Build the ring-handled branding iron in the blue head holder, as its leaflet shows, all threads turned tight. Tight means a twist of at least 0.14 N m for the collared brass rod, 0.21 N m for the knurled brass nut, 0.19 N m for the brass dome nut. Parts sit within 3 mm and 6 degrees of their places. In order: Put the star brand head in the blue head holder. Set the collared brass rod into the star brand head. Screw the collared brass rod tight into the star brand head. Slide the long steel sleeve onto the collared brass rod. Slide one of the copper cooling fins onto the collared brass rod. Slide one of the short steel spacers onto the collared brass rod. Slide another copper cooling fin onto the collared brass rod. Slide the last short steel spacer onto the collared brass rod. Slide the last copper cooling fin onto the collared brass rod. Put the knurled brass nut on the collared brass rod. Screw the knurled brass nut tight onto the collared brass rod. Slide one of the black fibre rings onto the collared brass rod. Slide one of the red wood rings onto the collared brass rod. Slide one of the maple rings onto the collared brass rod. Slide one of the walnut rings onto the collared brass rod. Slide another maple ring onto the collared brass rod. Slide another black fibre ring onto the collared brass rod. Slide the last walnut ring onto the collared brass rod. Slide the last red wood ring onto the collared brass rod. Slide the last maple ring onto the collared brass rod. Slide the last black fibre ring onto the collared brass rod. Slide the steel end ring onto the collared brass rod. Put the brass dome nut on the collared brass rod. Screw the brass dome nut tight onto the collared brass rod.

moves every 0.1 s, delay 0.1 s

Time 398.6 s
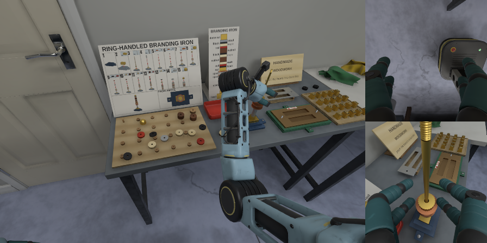C545 R575591377571553547556500417041t519472631i519529631m481527631r481472631e537604288 L399628260500600500598500520112t519566631i519434631m481434631r481566631e381553189 E488545

R482497486t500506499i500490498m500490498r500510498e499504494
R471496480t500502500i500497500m500498500r500503500e499506491
R465497477500499500500t500499501i500502501m500503501r500498501e496507487
R463499478501490501500t500497501e498512481
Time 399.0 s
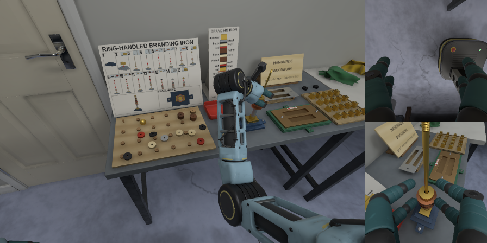C545 R570590374571553547556500417031t519476630i519523630m481521630r481477630e536605286 L399628260500600500598500520112t519566631i519434631m481434631r481566631e381553189 E488545

R462501480502481501500i500503500e507519475
R459503482504473501500e511523468
R456504482504469501500m500501500e513522465
R453505481504467502500e516520465
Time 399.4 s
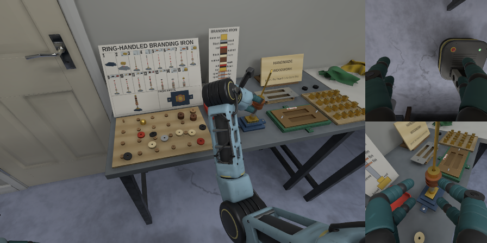C545 R556590367561552560569502428037t519473631i519527631m481526631r481473631e538611278 L399628260500600500598500520112t519566631i519434631m481434631r481566631e381553189 E488545

R451505481504466502500e517518466
R450505481504466502500e517515467
R451505481505466501500e517513468
R451505481505466501500e518511471
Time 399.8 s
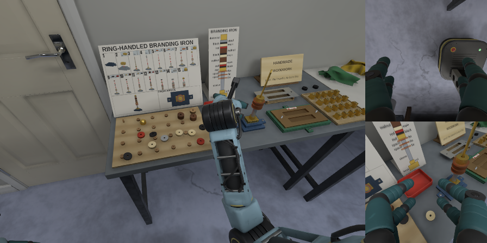C545 R539592362532549581591506460038t519473631i519527631m481527631r481473631e543617267 L399628261500600500598500520112t519566631i519434631m481434631r481566631e381553189 E488545

R451505481505466502500e521509475
R451505481505466502500
R451504481505465502500
R451505481505465502500
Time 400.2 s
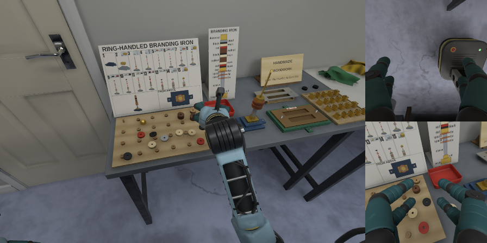C545 R521593356498544590600509498038t519473631i519527631m481527631r481473631e549620258 L399628261500600500598500520112t519566631i519434631m481434631r481566631e381553189 E488545

R451504481505465502500e527501496
R451505482505466502500e528500503
R452504482505466502500e529498510
R452504482505465502500
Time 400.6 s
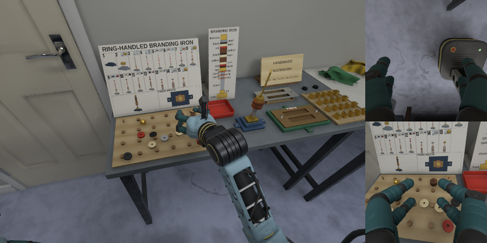C545 R503595351463539584593509537038t519473631i519527631m481527631r481473631e557621255 L399628261500600500598500520112t519566631i519434631m481434631r481566631e381553189 E488545

R452504482504465501500
R451505482504465501500
R452504483505465502500
R452504483505465502500
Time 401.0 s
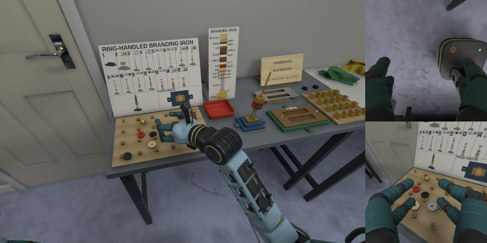C545 R485596345433535565571507570038t519473631i519527631m481527631r481473631e565620262 L399628261500600500598500520112t519566631i519434631m481434631r481566631e381553189 E488545

R453504483505466502500
R457504485504466502500
R462505487504467502500
R468506489504469502500
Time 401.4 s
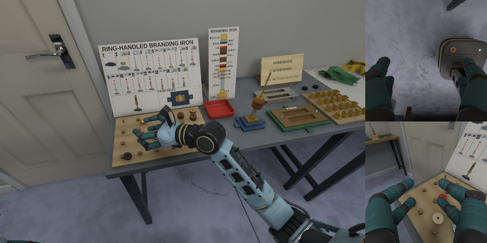C545 R470598339414531540543504590038t519473631i519527631m481527631r481473631e567615273 L399628261500600500598500520112t519566631i519434631m481434631r481566631e381553189 E488545

R473511491504474502500
R476522492503482502500
R479534492
R486536495
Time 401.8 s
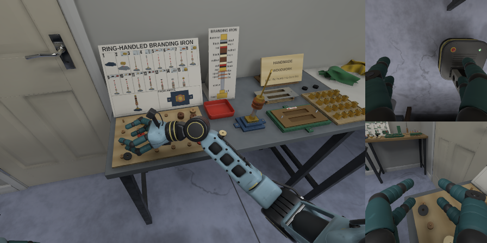C545 R457602335404528508509500600038t519473631i519527631m481527631r481473631e564611282 L399628260500600500598500520112t519566631i519434631m481434631r481566631e381553189 E488545

R493532496
R499520499
R501510499
hold
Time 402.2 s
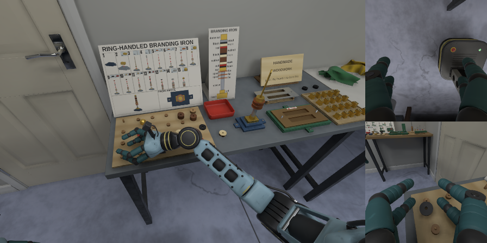C545 R453613333404528506506499600038t519473631i519527631m481527631r481473631e561613280 L399628260500600500598500520112t519566631i519434631m481434631r481566631e381553189 E488545

hold
hold
R499506499500500499500
R497514499
R495519499500500498500
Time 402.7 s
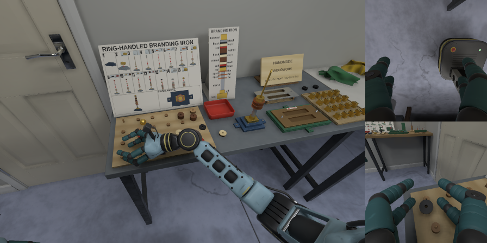C545 R453614333404528506506499600038t519473631i519527631m481527631r481473631e561613279 L399628260500600500598500520112t519566631i519434631m481434631r481566631e381553189 E488545

R496519499
R498513499
hold
hold
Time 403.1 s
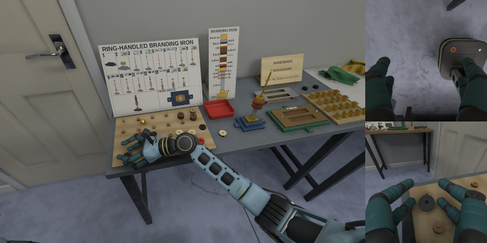C545 R452621333405530506506499600038t519473631i519527631m481527631r481473631e560614278 L399628260500600500598500520112t519566631i519434631m481434631r481566631e381553189 E488545

hold
Rt500506500i500496500m500495500r500505500
hold
Rt500505500i500496500m500495500
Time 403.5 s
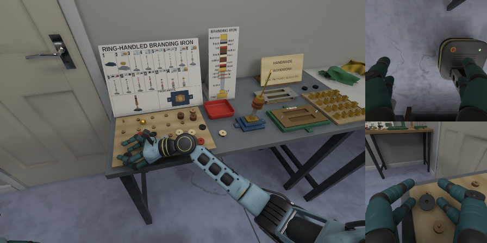C545 R452621333405530506506499600033t519476631i519525631m481525631r481474631e559614279 L399628261500600500598500520112t519566631i519434631m481434631r481566631e381553189 E488545

Rt500501500i500499500m500499500r500502500
Rt500506498i500492498m500492498r500509498
Rt500511497i500485496m500485496r500517495
R501499500t500513496i500482494m500481494r500521493
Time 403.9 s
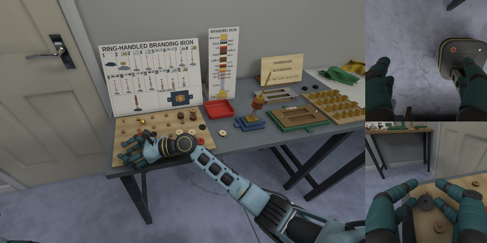C545 R452621333405530506506500600022t519482630i519520630m481520630r481477631e559614279 L399628261500600500598500520112t519566631i519434631m481434631r481566631e381553189 E488545

R502494500t500496501i500503502m500502501r500502500
R504488500
R505483500
R505483499t500496501
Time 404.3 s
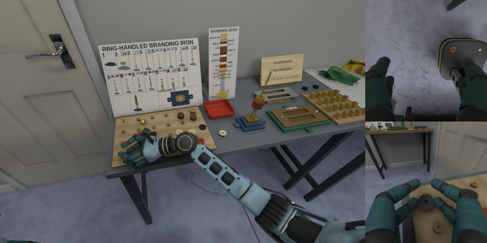C545 R452619333405530506506499600019t519482630i519517630m481521631r481478631e560614279 L399628260500600500598500520112t519566631i519434631m481434631r481566631e381553189 E488545

R504488499500500500500r500502500
hold
Rr500502500
hold
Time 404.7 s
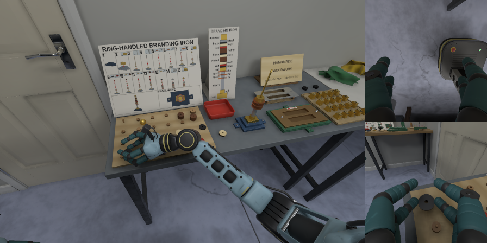C545 R453615333405530506506499600024t519479631i519520631m481522631r481479631e561613280 L399628260500600500598500520112t519566631i519434631m481434631r481566631e381553189 E488545

R501499499m500498500r500502500
hold
R501493499r500503500
R501482499m500497499
R506469501500501500500r500503499
R515459504500503499500
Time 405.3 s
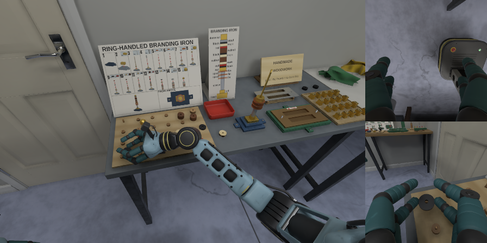C545 R453612333405530506506499600024t519479631i519520631m481522632r481479632e561613280 L399628260500600500598500520112t519566631i519434631m481434631r481566631e381553189 E488545

R528457509499506498500m500497499
R542461514499511498500
R551467517498514497500
R556471519498515497500m500496499
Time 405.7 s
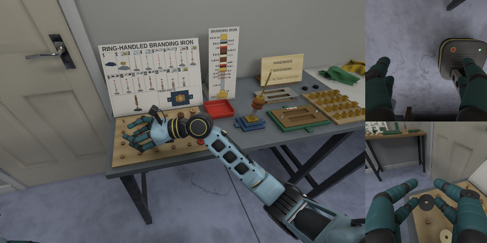C545 R463598337406532514515500599024t519479631i519520631m481522631r481479631e566610283 L399628260500600500598500520112t519566631i519434631m481434631r481566631e381553189 E488545

R557473520498515497500
R557473520498515497500r500503499
R557473520498515497500
R557473520498515497500
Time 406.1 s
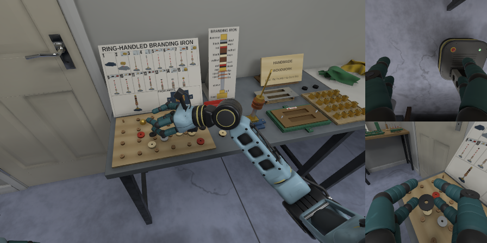C545 R482589344412536529532502595024t519479631i519520631m481521631r481479631e577608282 L399628260500600500598500520112t519566631i519434631m481434631r481566631e381553189 E488545

R558473520498515497500
R558473520498515497500
R558473520498515497500m500496499r500503499
R557473520498515497500r500503498
